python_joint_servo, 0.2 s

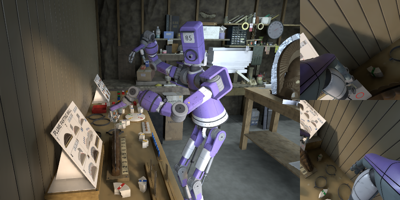R joints 130 80 -48 111 -84 114 -149, 334 -371 542, 1 1 -100, 100 0 1, 96, tips 15 -12 123, 21 106 124, 4 106 125, -13 107 122. L joints 81 11 -50 78 32 -75 30, 636 -13 227, 9 -5 -99, -95 30 -10, 0, tips 15 -41 124, 23 -51 125, 8 -51 124, -10 -42 56. Torso joints 481. Base. Camera 986 1230 737, -41 -87 -28, -90 43 1
right.servo_j([2.263, 1.395, -0.845, 1.929, -1.459, 1.990, -2.599])
right.gripper.move(0.096)
right.move_thumb(0.015, -0.012, 0.123)
right.move_index(0.021, 0.106, 0.124)
right.move_middle(0.004, 0.106, 0.125)
right.move_ring(-0.013, 0.107, 0.122)
left.servo_j([1.407, 0.200, -0.878, 1.368, 0.555, -1.303, 0.528])
left.gripper.move(0.000)
left.move_thumb(0.015, -0.041, 0.124)
left.move_index(0.023, -0.051, 0.125)
left.move_middle(0.008, -0.051, 0.124)
left.move_ring(-0.010, -0.042, 0.056)
torso.move(0.481)
base.move(0.000, 0.000, 0.000)

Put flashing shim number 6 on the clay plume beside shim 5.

left.servo_j([1.399, 0.200, -0.880, 1.361, 0.550, -1.291, 0.526])
left.move_thumb(0.018, -0.063, 0.114)
left.move_index(0.020, -0.040, 0.120)
left.move_middle(0.006, -0.040, 0.118)
left.move_ring(-0.010, -0.043, 0.056)
